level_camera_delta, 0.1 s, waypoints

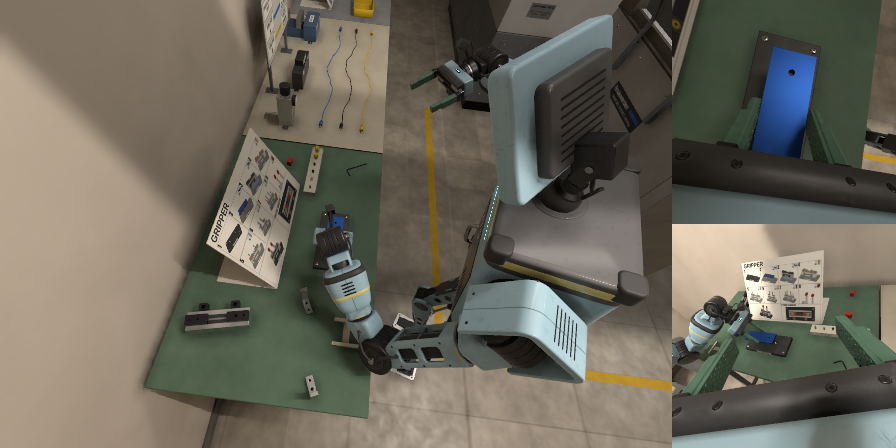R 292 582 809, -87 36 -34, -33 9 94, 110. L 50 905 520, 7 82 57, 99 0 -12, 51. Base. Camera 984, 5 85 53, 100 -6 0

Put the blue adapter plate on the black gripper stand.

R500499500501500500500 L498508514501499501490 B500500500
